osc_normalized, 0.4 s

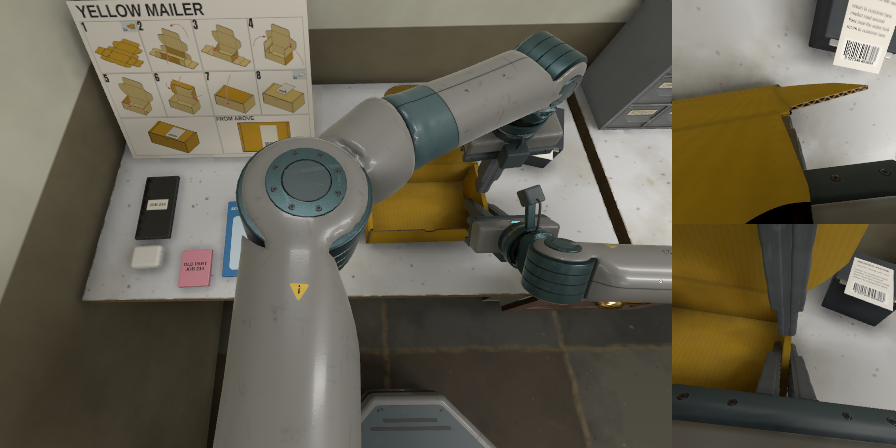R 671 -67 31, 71 2 -70, 2 -100 -1, 10. L 688 -65 85, -3 -12 -99, 2 -99 12, 0. Base. Camera 383 211 636, 38 1 -92, -1 -100 -1

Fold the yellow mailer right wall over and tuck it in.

[0.007, -0.001, 0.009, -0.006, 0.000, 0.000, 0.85, 0.003, 0.000, -0.002, 0.000, 0.000, 0.000, 1.00, 0.000, 0.000, 0.000]
